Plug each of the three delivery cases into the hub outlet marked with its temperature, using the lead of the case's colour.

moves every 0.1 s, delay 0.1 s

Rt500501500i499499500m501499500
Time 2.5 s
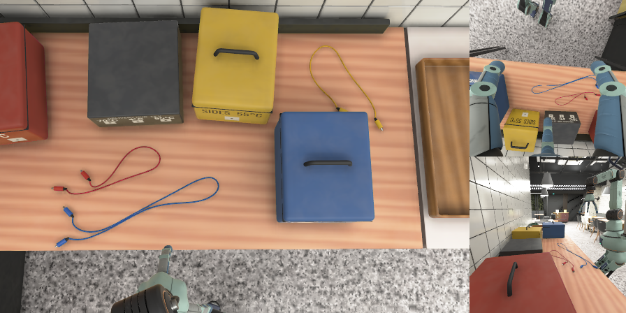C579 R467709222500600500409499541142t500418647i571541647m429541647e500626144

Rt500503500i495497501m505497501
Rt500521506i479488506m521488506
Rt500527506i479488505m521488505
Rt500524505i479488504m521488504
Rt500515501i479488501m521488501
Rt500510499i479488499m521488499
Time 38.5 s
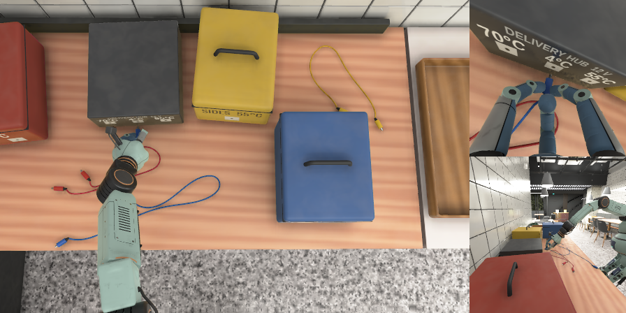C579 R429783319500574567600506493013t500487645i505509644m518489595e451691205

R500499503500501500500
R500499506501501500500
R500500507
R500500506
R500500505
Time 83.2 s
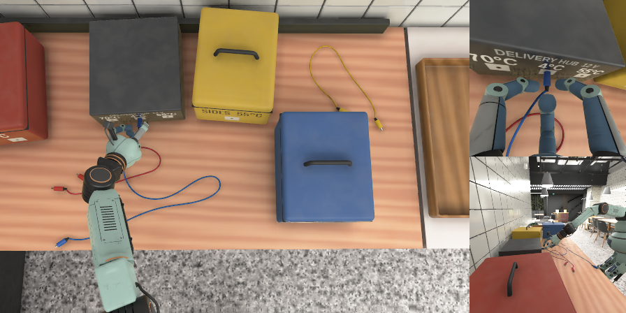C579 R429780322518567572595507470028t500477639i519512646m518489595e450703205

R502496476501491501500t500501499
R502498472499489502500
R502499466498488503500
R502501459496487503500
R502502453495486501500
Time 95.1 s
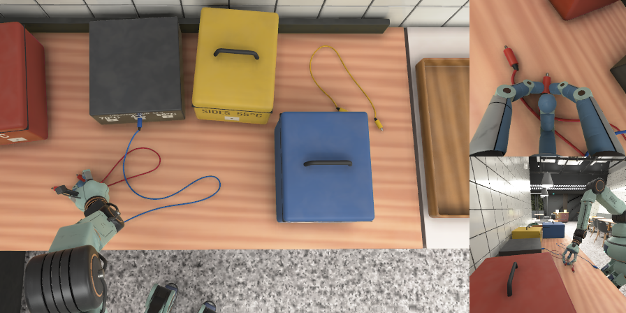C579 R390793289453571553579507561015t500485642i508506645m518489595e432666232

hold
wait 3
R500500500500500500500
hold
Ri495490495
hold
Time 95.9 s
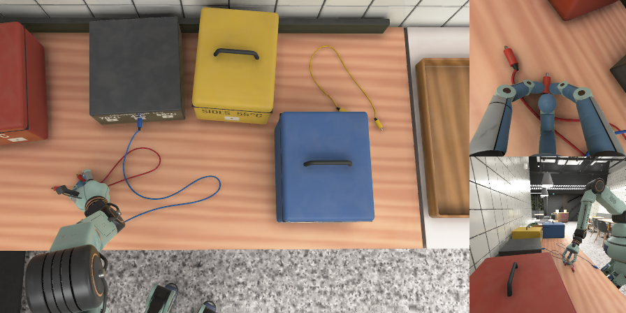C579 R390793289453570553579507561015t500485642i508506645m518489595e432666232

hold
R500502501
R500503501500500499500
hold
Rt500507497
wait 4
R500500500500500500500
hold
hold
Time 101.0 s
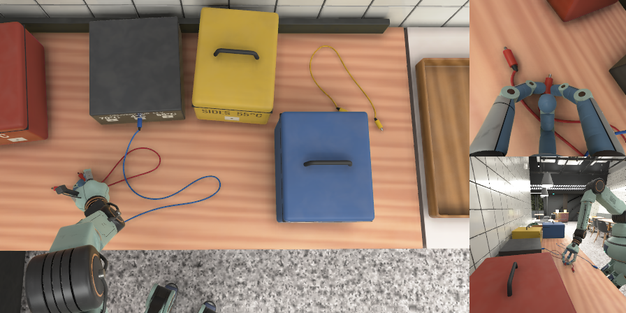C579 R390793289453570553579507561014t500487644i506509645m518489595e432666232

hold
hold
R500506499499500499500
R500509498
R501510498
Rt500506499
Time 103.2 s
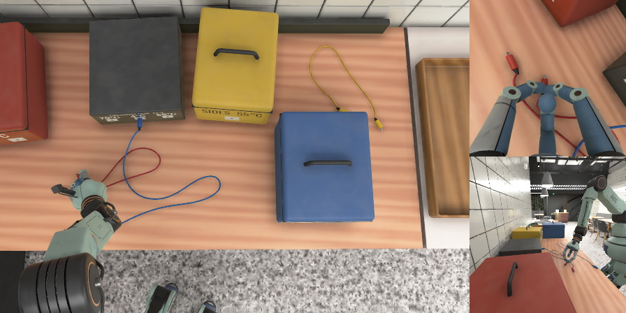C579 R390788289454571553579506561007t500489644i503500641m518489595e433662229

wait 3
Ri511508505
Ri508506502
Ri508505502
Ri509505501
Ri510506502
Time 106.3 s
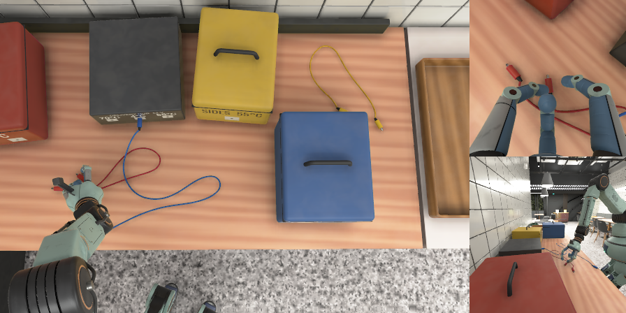C579 R389789287460575552590524535025t500493640i529517647m518489595e430660227

R496503497492513505500
R497507500495508504500
R498511501
R499511501
R499509500
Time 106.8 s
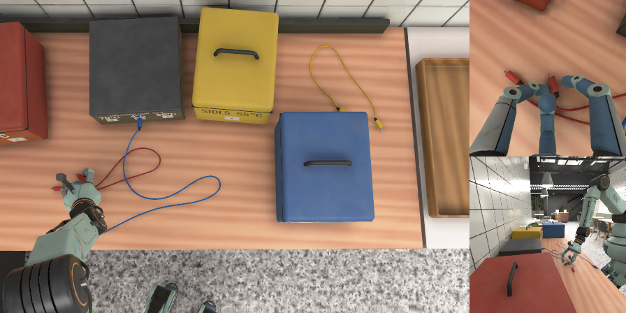C579 R387793286462578551593533519025t500493640i529517647m518489595e427662228

R500506500
R500505500t500501499
Rt500501497
Rt500500498
Rt500500498
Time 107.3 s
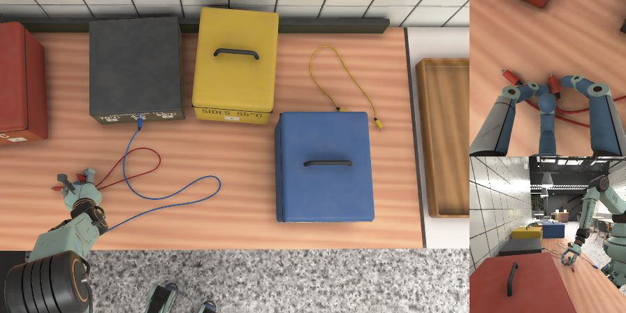C579 R387794286462577551593533519025t500493638i529517647m518489595e427664229

Rt500503497
R501503499t500502497i491495500
Rt500500501i492495501
Rt500502502i488493498
Rt500501503
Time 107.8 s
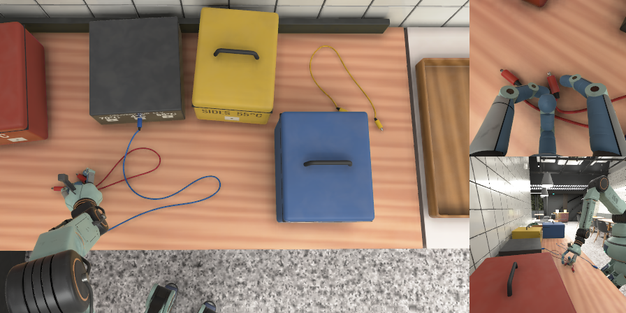C579 R387795286462577551593533519023t500494636i528514648m518489595e427664229

hold
Rt500501501i492497498
Ri492497498
Rt500501500i491496498
Rt500501498i491496497
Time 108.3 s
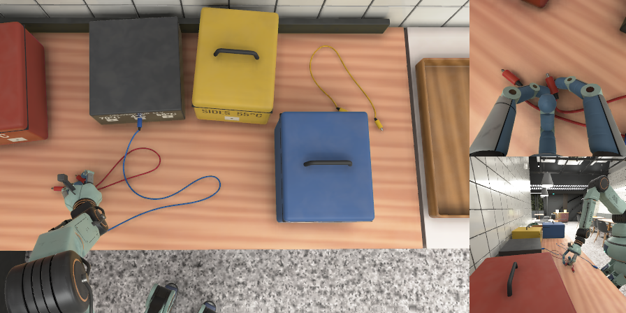C579 R387794286462577551593533519017t500495637i521510646m518489595e427664229

Rt500500497
hold
Rt500500502
Rt500501503
Rt500503502
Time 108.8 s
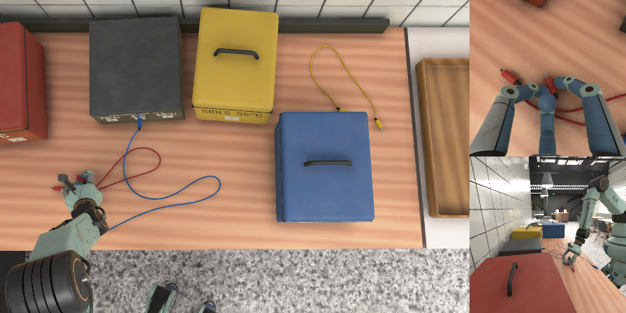C579 R387794286463577551593533519017t500494637i521508646m518489595e427664229

Rt500503501
hold
R500502500t500502499
R500500500t500501498
R500497500502500497500t500500497
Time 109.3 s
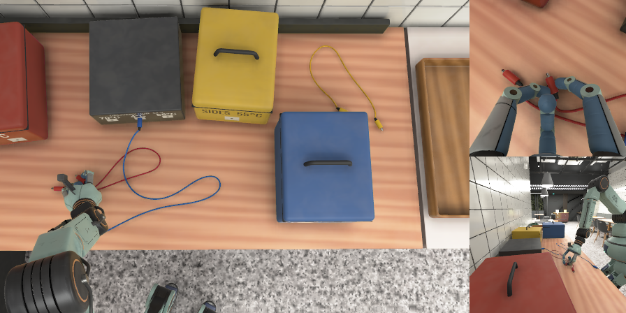C579 R387794286462577551593533519016t500496638i521510647m518489595e427664229

R500493500504500494500t500499497
R500489499505500492500t500499497i491495497
R499487499505500492500t500501497i491495497
R499491499503500495500t500504497i491495497
Rt500507497i491494497
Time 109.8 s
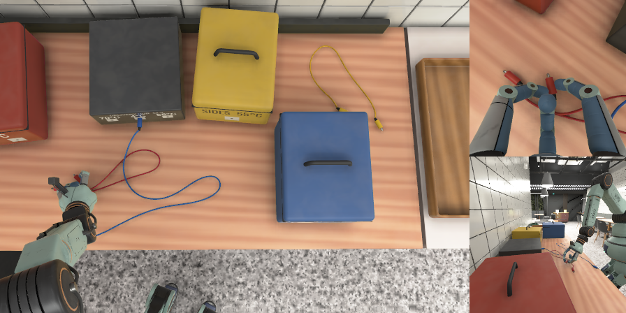C579 R387789286471577557596521521017t500493635i518510647m518489595e424660225

Rt500510497i491494496
hold
hold
Rt500493507
Rt500488509i494497499
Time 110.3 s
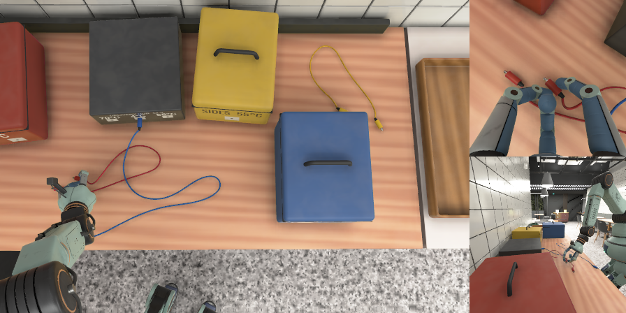C579 R387789286472577557596520521014t500500634i521511648m518489595e424659225

Rt500484509i485493496
Rt500490503
Rt500499499
Rt500506498
Rt500508498
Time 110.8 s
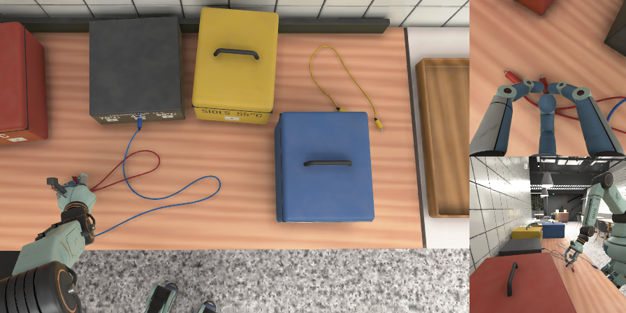C579 R387789286471577557596520521013t500485642i507504644m518489595e424659225

Rt500506499
hold
hold
hold
Rt500487501i512507502
hold
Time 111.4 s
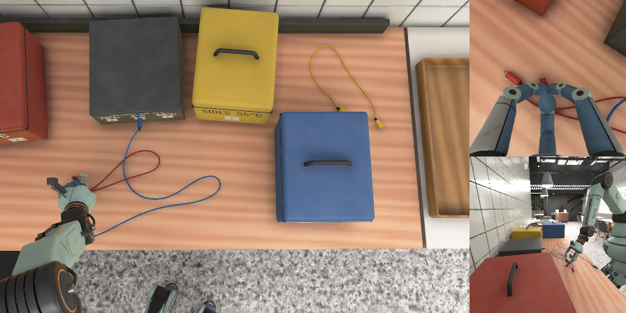C579 R387789286471577557596520521009t500492641i507504644m518489595e424659225

Rt500487500i512506502
Rt500493499i506503501
hold
hold
hold
hold
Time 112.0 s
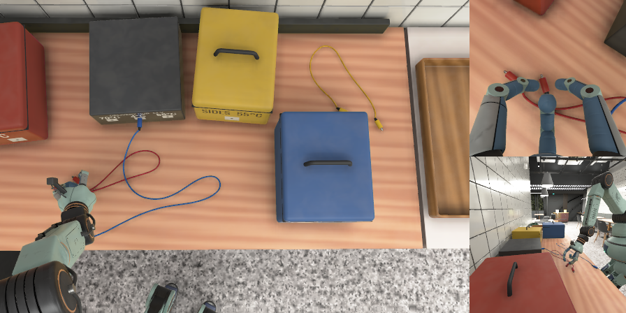C579 R387789286471577557596520521029t500476641i520511646m518489595e424659225

hold
R500500500503493498500t500500498
R500500500506487497500
R501501500507485497500t500501498
R501501499507484497500t500502498
R501500499507484496500
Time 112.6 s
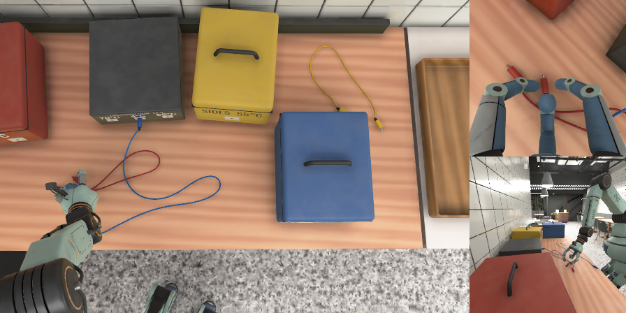C579 R387789286464574557591513539029t500476639i520511646m518489595e426660226

R500501500506486497500
R499507501504491498500
R498511502
R498511501
R499508500
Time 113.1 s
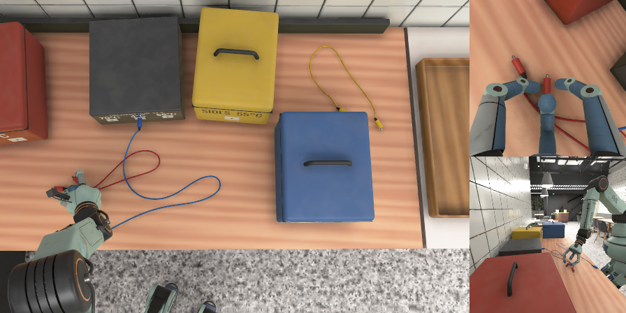C579 R386792286458571556583506555028t500478638i520511646m518489595e428664229

R500505500
R500503501
hold
hold
Rt500501498
Rt500500498
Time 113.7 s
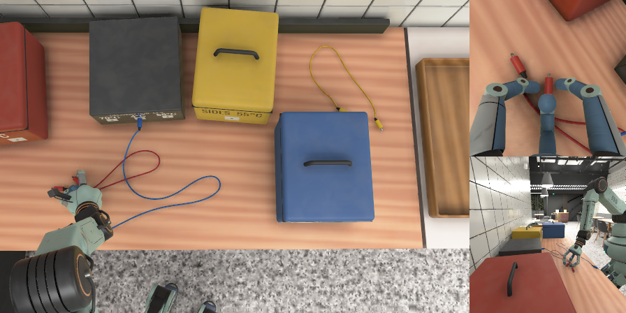C579 R386794286457571556583506555028t500478638i520511646m518489595e427666231

Rt500500498
R500501500t500500501
R500502500
R501502500
Rt500501500
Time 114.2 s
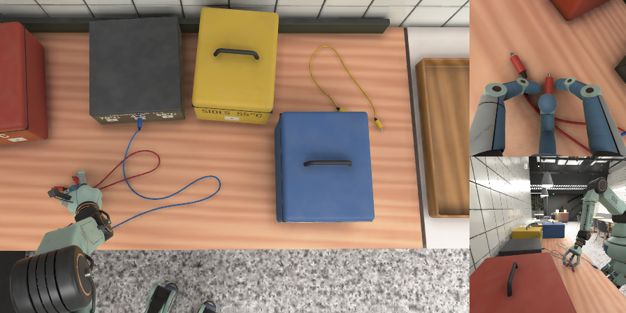C579 R386795286457571556583506555027t500479636i520511646m518489595e427666231

Rt500501499
R500502500t500501498
Rt500501499i496497501
Rt500506500i493496498
Rt500504504i492495497
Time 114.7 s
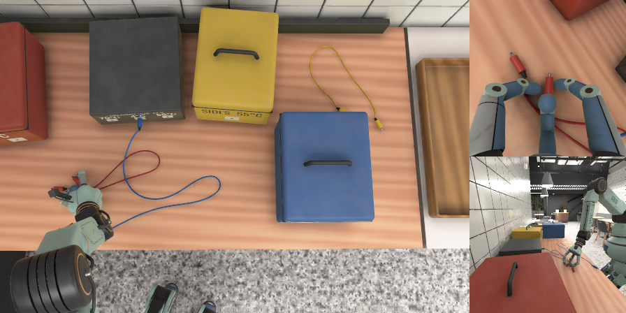C579 R386795286457571556583506555026t500479635i518510647m518489595e427667231

Ri491495496
Ri492496497
Ri493496497
Rt500500502i493495497
hold
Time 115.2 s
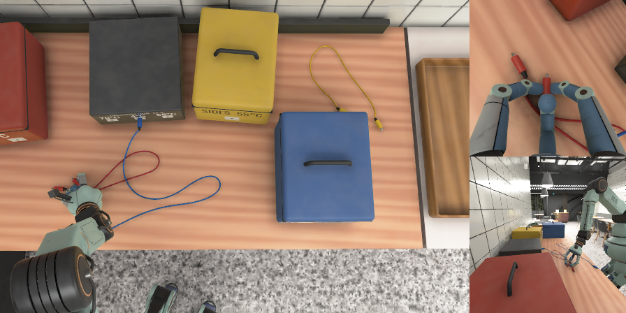C579 R386794286457571556583506555016t500483637i509507644m518489595e427666231

Ri495496498
hold
Ri496495497
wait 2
R500502501
R500500501
R499496501i497495497
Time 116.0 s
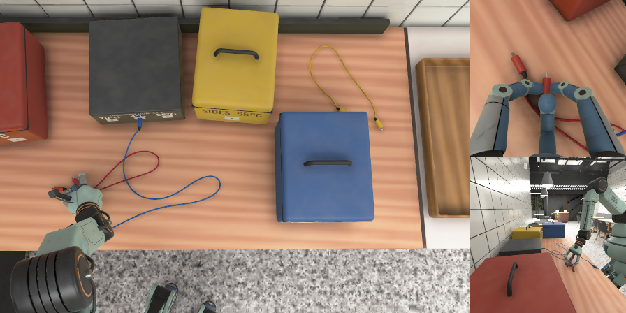C579 R386794286457571556583506555016t500483638i509506644m518489595e427666231

R499493501
Rt500502499i498497498
R500498500t500502501i495498498
hold
hold
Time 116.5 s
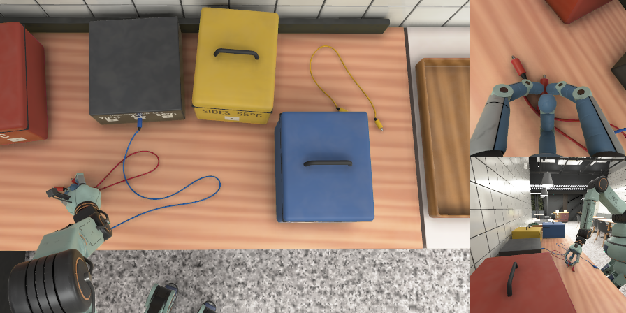C579 R386792286458571556583506555013t500484639i506502642m518489595e428664230

Rt500511499i489495495
Rt500514498i489495494
Ri489494493
Rt500511496i488490490
Ri489488490
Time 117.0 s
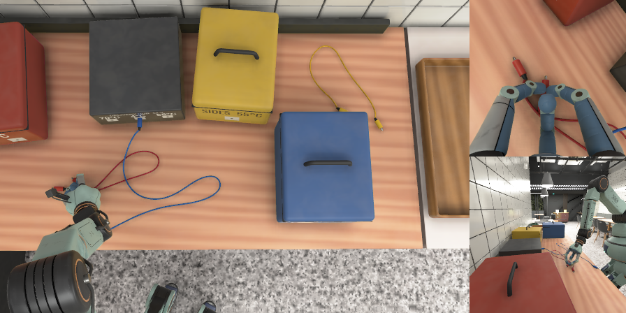C579 R386791286457571556583506555009t500489643i503504642m518489595e428664229

Ri490487490
Ri491486489
hold
hold
Ri494498498
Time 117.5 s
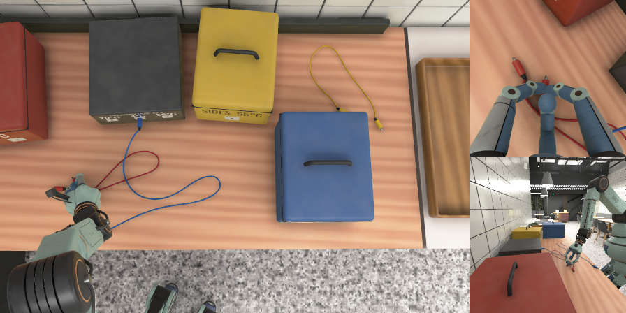C579 R386791286457570557583506555007t500489643i503500641m518489595e428664229

Rt500505497i502501503
Rt500489500i507504500
Rt500489501i508501500
Rt500489500i509501499
Rt500490500i509502500
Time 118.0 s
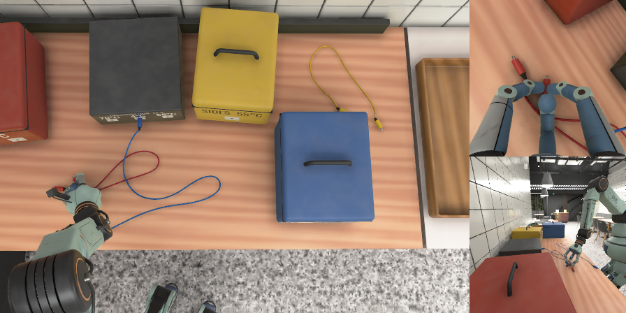C579 R386792286457571556583506555015t500482643i508503641m518489595e428664230

Rt500493499i511507504
Rt500498498i507507504
Rt500502497i504506504
hold
Rt500502499
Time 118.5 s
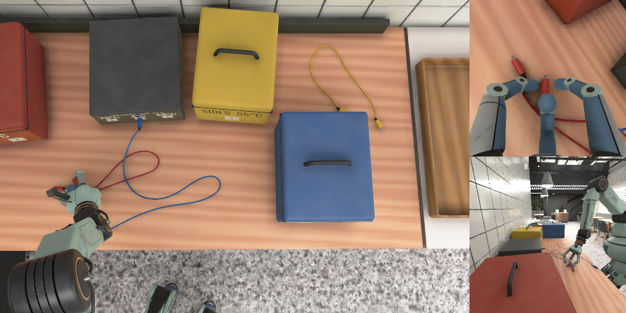C579 R386792286458571556583506555029t500475641i520510645m518489595e428664230

hold
hold
R507490493500501500500
R514481487
R514483486500501500500
R511491489
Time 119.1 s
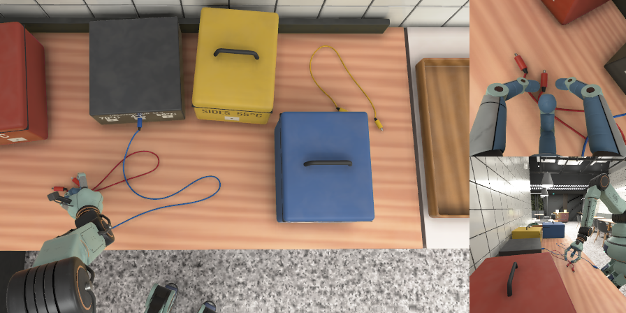C579 R390787283458571557584506554029t500477640i520511646m518489595e430660227

R505497494
hold
hold
hold
R490508508t500500499
R481515515
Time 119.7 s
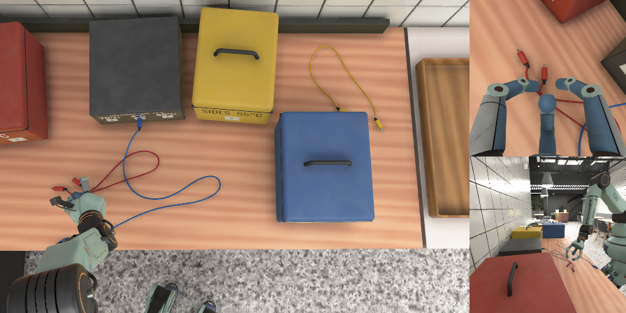C579 R392786281458571557584506554029t500477640i520511646m518489595e432657225

R484517512
R493514505t500501499
R499510501t500501499
R500507500
R500505500
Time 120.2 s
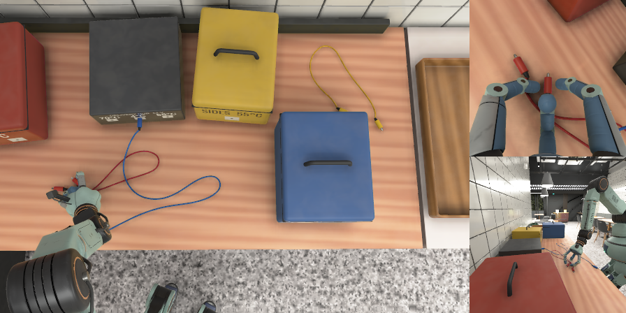C579 R386793285458571557584506554028t500478638i520511646m518489595e427665230

R500503500
Rt500500499
hold
Rt500498499
R500501500t500498499
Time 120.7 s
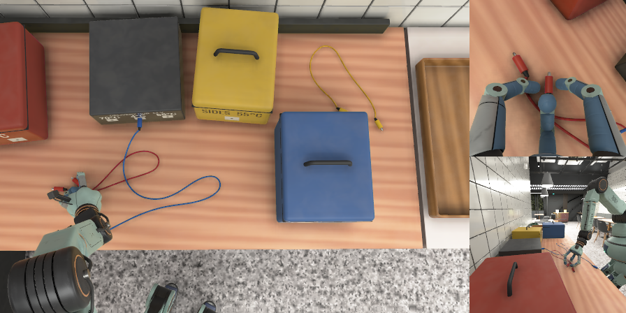C579 R386794285458571557584506554028t500478637i520511646m518489595e427666231

Rt500498499
Rt500500499
Rt500502498
Rt500503499i498499500
Rt500504504i495497500
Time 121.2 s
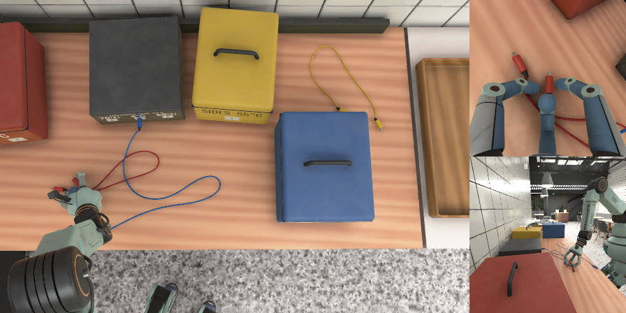C579 R386795285458571557584506554028t500478635i520511646m518489595e427666231

Rt500504504i494497499
Rt500504504i493496498
Rt500504504i493496498
Ri493496497
Rt500504503i493496497
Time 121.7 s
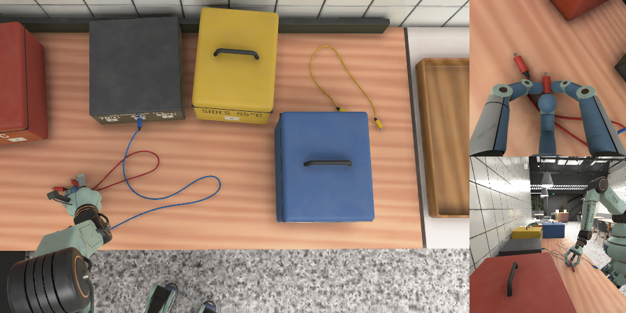C579 R386794285458571557584506554018t500484639i512507645m518489595e427666230

Rt500504503i493496497
R500504502500500500500t500504503i493495496
R500504502
Rt500501501
hold
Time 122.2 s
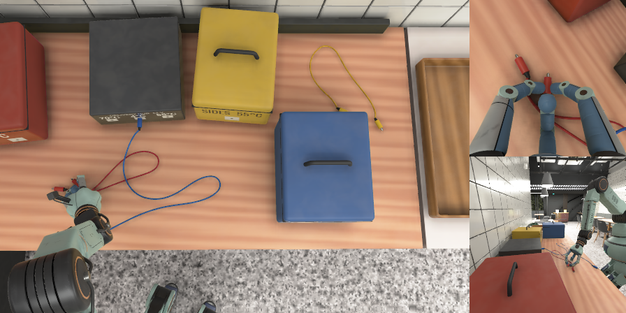C579 R386793285457570557584507554015t500487643i510508644m518489595e427665230

Ri495494496
Ri495494497
R500504502498500501500t500502501i496494497
R500503502495500503500
R501503502495500503500
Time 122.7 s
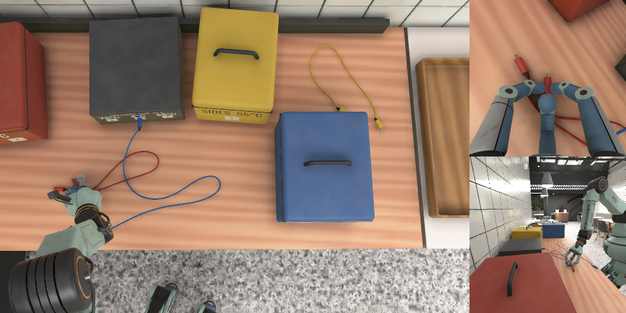C579 R386793285456571555583509554015t500486642i510507644m518489595e427665230

hold
hold
R499503501t500506499i494496498
Rt500516493i491493495
hold
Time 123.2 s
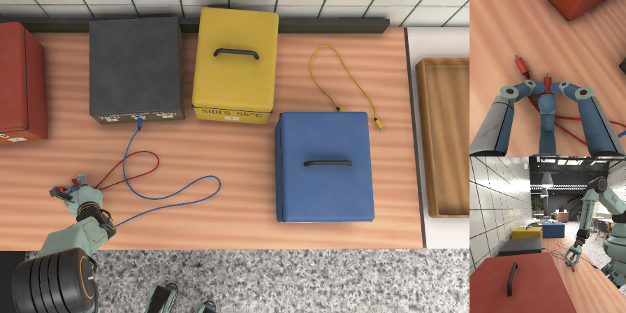C579 R386793285454572553583513554015t500487643i510508645m518489595e429665230

Ri491490493
Rt500512494
Ri492488493
hold
hold
Ri492487493
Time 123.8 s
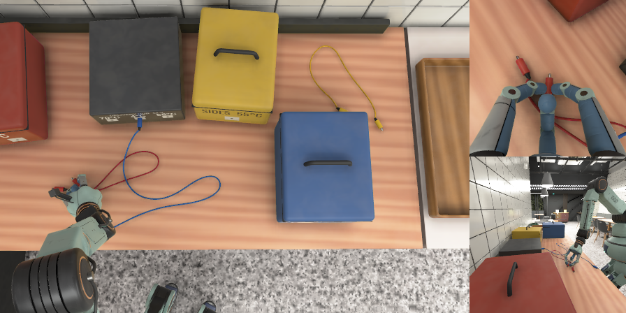C579 R386793285454571553583513554014t500490643i509510645m518489595e428665230

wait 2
R501502502
R501500502
R501497502
R501495501
R501494499
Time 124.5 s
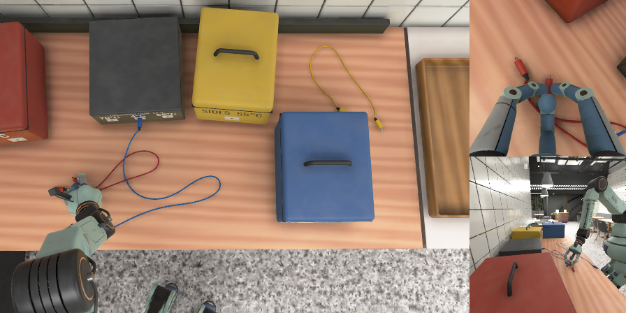C579 R386792285455572553583513554009t500493641i509506644m518489595e429664230

R500495500t500508496i492494495
R500496501t500509495i493493495
R500498500
Ri494492495
hold
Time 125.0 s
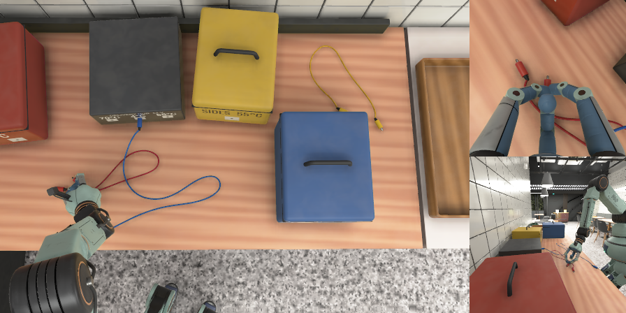C579 R386790285455572553583513554006t500498640i507505643m518489595e429662228

Rt500501498i500498501
Rt500489502i512506504
Rt500489501i512506503
Rt500489501
Rt500489501
Rt500489500
Rt500492499
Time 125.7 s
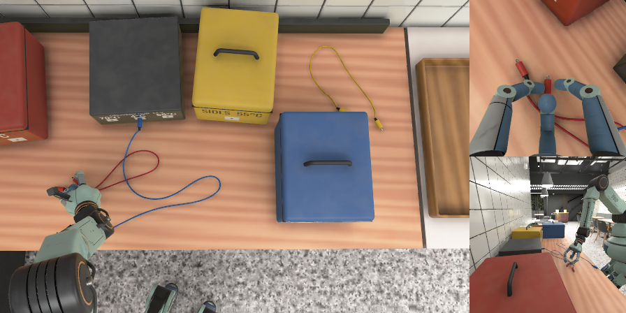C579 R386790285455572553583513554023t500484641i519511646m518489595e429662228

hold
Rt500499499
hold
hold
R502499500501500498500t500501499
R503500500502500497500
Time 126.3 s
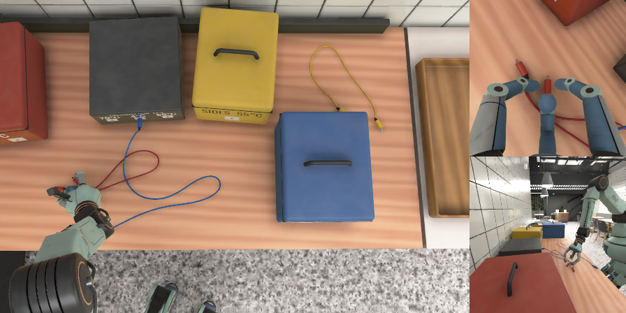C579 R386790285455572553583512554029t500476640i520511646m518489595e429662228

R501505500
R499510501
R498511502
R499509501
R500506500
